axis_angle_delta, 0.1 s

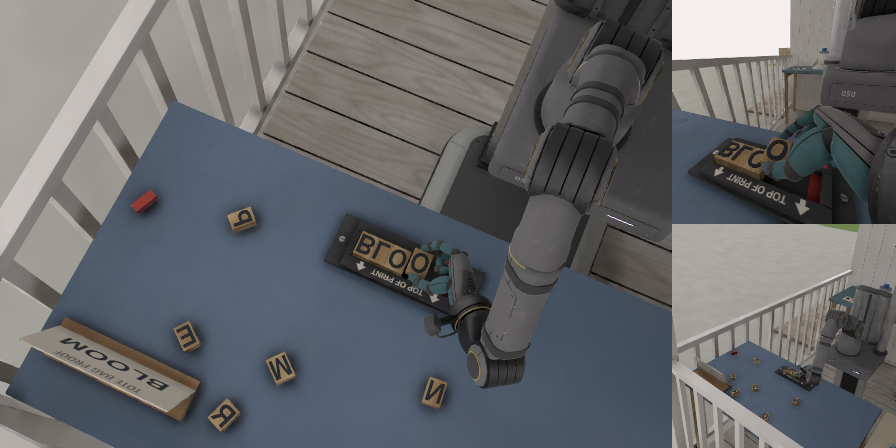R 355 -137 64, -7 -74 -66, -99 0 11, 23, tips 13 14 104, 13 61 105, 6 38 52. Base. Camera 719 -105 1301, -28 -14 -95, -42 91 -1

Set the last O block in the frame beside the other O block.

position: 0.0 0.0 0.0; gripper: 0.8; thumb: 0.1 1.2 -0.1; index: 0.0 -1.2 -0.3; middle: 0.0 0.0 0.0
